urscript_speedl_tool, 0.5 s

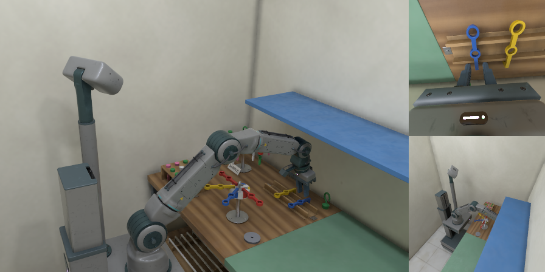R 436 854 1393, 21 97 13, -52 0 85, 26. Base. Camera 934, 1 40 92, 100 -3 0

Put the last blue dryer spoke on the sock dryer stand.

speedl(in_tool([-0.022, -0.004, 0.022, 0.00, 0.01, 0.01]), a=5)
rq_move(195)
set_base([0.000, 0.000, 0.000])
